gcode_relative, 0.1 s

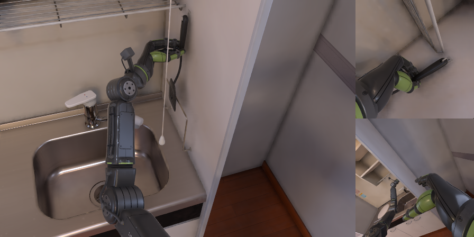R 326 -74 1305, -27 93 -24, 95 29 8, 96, tips 15 -12 123, 21 106 124, 4 106 125, -13 107 122, -28 104 102. L 631 521 1225, 70 -72 4, -72 -70 0, 14, tips 15 -30 124, 21 -59 126, 4 -58 125, -12 -53 122, -27 -89 109. Camera -163 206 1879, 62 23 -75, 42 -90 7

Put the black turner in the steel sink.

T2 G91 G1 X-0.6 Y0.0 Z0.3 A0.0 B0.0 C0.0 S0.0
T2 M100 (ring) -0.1 2.9 -1.7
T2 M100 (little) -0.4 2.2 1.2
